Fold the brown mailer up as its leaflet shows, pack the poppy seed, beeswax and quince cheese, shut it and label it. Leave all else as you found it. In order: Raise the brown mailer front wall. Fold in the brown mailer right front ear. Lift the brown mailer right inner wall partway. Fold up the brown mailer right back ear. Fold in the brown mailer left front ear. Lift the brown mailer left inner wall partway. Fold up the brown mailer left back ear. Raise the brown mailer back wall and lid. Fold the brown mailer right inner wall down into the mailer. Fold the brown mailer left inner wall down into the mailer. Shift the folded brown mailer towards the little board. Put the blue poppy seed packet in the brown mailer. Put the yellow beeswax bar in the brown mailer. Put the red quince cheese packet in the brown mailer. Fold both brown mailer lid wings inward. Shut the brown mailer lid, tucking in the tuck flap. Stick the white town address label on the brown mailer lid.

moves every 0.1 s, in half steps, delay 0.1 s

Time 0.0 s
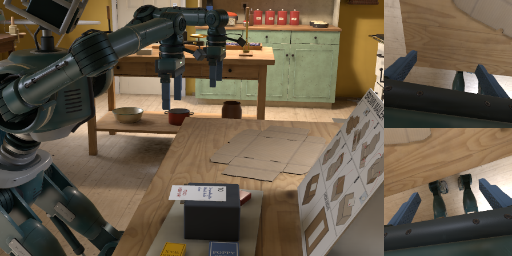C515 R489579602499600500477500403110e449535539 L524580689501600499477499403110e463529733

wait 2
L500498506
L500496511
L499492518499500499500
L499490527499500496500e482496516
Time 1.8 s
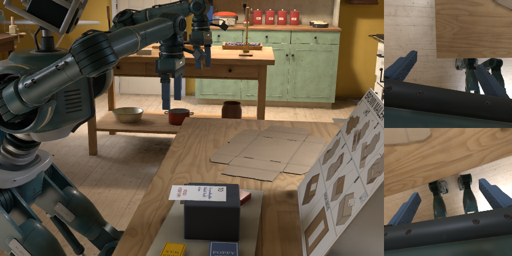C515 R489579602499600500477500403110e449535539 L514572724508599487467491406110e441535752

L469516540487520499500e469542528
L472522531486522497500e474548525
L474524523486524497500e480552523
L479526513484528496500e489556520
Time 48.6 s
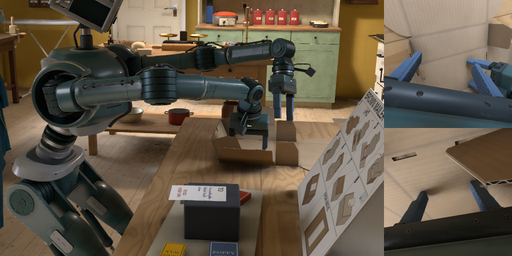C515 R545621618505594534401500516080e484556554 L575598638500595468437475426094e517560701

L507508535514570477500e499494513
L507510535516570476505
L507510535516572476500
L506512534516570476505
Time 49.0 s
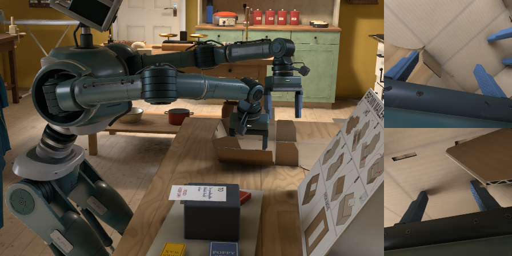C515 R545621618505594534401500516080e484555554 L576599645503597477408494462104e517559704

L507520533516570476500
L506534531514566477500
L501562521509546486500e499522535
L497582511504522493500
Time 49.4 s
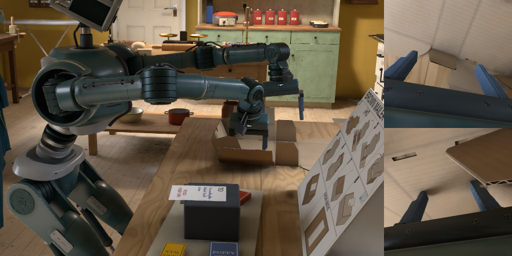C515 R545621618505594534401500516080e484556554 L576604652511598483401513511109e517561711

L496560504
hold
L503502500499500501500
hold
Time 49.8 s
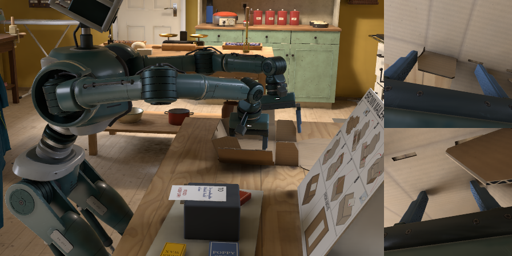C515 R545621618505594534401500516080e484556554 L576614653512598484402515516109e517566714

L501502499
hold
L490502501
L480500503
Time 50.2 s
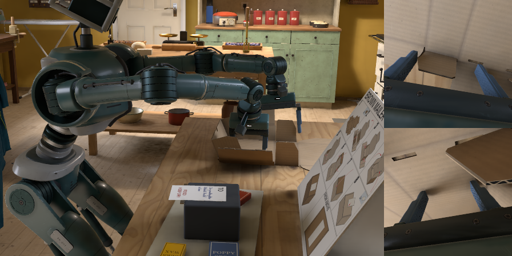C515 R545621618505594534401500516080e484556554 L575614653511598484402514517109e516566715

L480492503501500501500
L482486501503500506500
L477476500503500511500
L470468501501500516500
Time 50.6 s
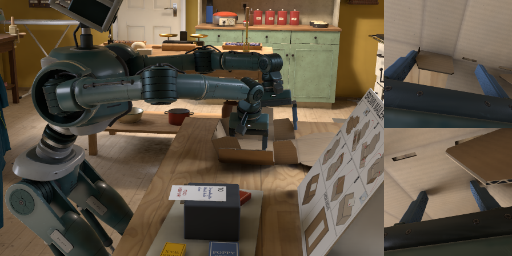C515 R545621619505594534401499515080e484556554 L572611653511598485402513516110e516565717

L463464503503502523500
L456464504506502528500
L453468501506500531500
L449476503506500534500
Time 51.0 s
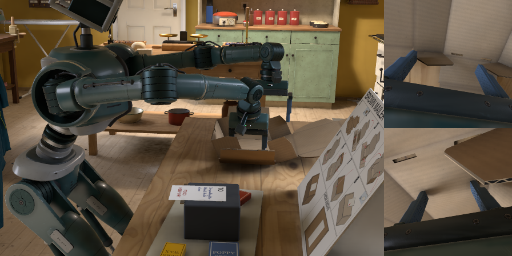C515 R545621619504594534401499514081e484556554 L564602654496599487401498517110e516561715

L450488504504500530500e501490490
L452500506504500524500
L452510508504502518500
L452518508504502518500
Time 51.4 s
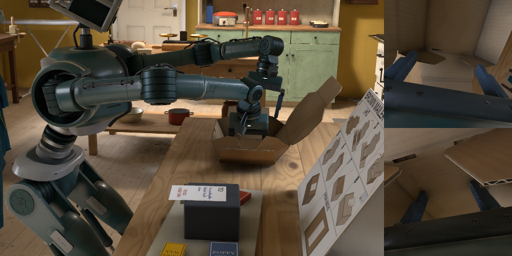C515 R545621619505594534401499514081e484556554 L555598655481597489403483516109e516558714

L455520506
L462520507503500511500
L476520504501500504500
L489520503500500494500
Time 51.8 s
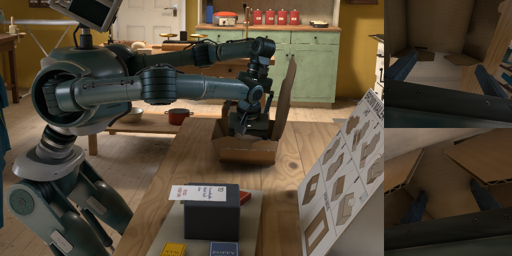C515 R545621619505594534401499515081e484556554 L546599656476597490404478517109e515560720

L496522501497500486500
L499522501496500484490
L503518500497500492500
L510512499500500497484
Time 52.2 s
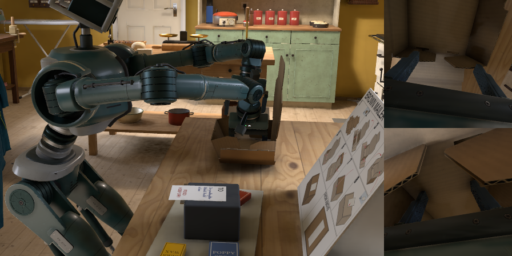C515 R545621619504594534401499515081e484556554 L545601656489599488402491517099e513561726

L514510497
L514510497500500500486
L513512499499500496500
L513512499499500493487
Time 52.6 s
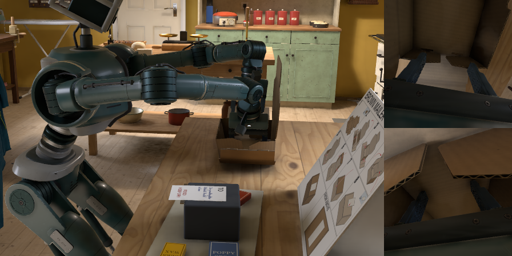C515 R545621619504594534401499515081e484556554 L548602656491599487402494517076e514561725

L514512497500500492500
L513510496499500493489
L508516494499500493500
L503518494500500494500
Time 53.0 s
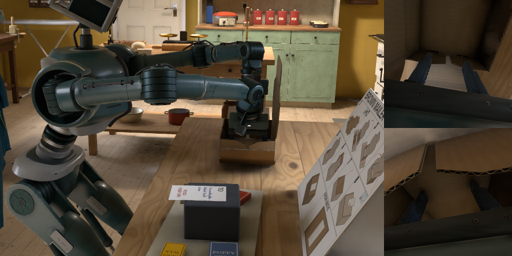C515 R545621619505594534401499515081e484556554 L550603655498599486401501517057e514562726

hold
L500518497
hold
hold
L500518500500500503500
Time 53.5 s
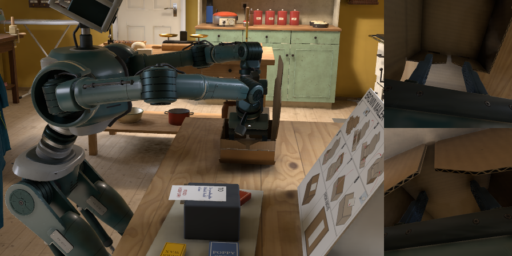C515 R545621619505594534401499515081e484556554 L550603654501599486402504517056e513562726

R503516500499502499497
R503478500
R501432499
R500398494500496497500e484446499
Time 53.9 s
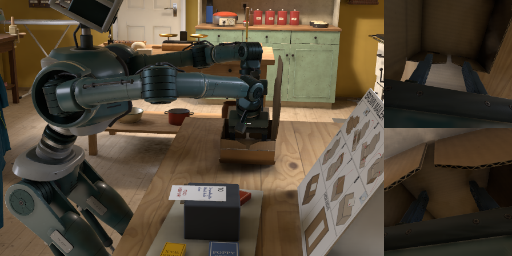C515 R545617619505594534401500515078e484555554 L550603654501599486401503517056e513562727

R497398480499486496490
R490420450496466490500
R483446421490444484488
R482464405489434483500
